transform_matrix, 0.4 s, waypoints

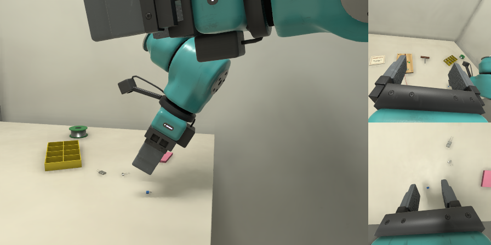R 596 44 66, 47 12 -87, 26 -97 1, 50. L 507 260 296, 98 -7 -17, -7 -100 4, 94. Camera 374 527 274, 29 -92 -25, -95 -31 3
right matrix: 0.841 0.262 0.474 0.596 0.231 -0.965 0.123 0.044 0.490 0.006 -0.872 0.066; gripper: 0.050
left matrix: 0.173 -0.066 0.983 0.507 0.031 -0.997 -0.072 0.260 0.984 0.043 -0.171 0.296; gripper: 0.094

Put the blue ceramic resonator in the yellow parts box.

right matrix: 0.841 0.260 0.474 0.596 0.230 -0.966 0.121 0.045 0.490 0.007 -0.872 0.058
left matrix: 0.173 -0.066 0.983 0.507 0.031 -0.997 -0.073 0.260 0.984 0.043 -0.171 0.296
